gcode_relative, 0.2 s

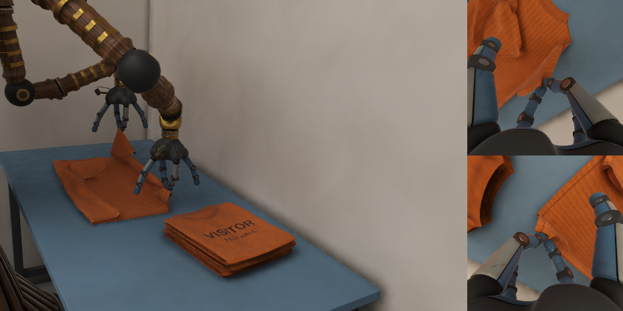R 545 -238 884, 0 0 -100, 0 100 0, 0, tips 0 -10 179, 116 0 177, 0 9 178, -115 0 177. L 546 259 980, -1 0 -100, -4 100 0, 0, tips 0 9 179, 116 0 177, -1 -10 179, -116 0 177. Base. Camera -124 -1631 1489, 53 79 -30, 84 -54 7

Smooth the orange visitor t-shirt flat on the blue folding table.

G4 P0
